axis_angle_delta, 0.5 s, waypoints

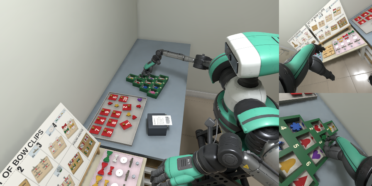R 471 -641 31, -13 -1 -99, 99 4 -13, 0, tips 32 78 95, 29 110 121, 5 40 64, -10 37 59, -22 38 55. L 365 379 360, -1 0 -100, -100 1 1, 96, tips 15 12 123, 21 -106 124, 4 -106 125, -13 -107 122, -28 -104 102. Base. Camera 446 653 928, 6 -76 -64, -100 -8 0

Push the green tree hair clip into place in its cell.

right position: -0.3 0.1 0.0; thumb: 0.0 0.0 0.0; index: 0.0 0.0 0.0; middle: 0.0 0.0 0.0; ring: 0.0 0.0 0.0; little: 0.0 0.0 0.0
left position: 0.0 0.0 0.0
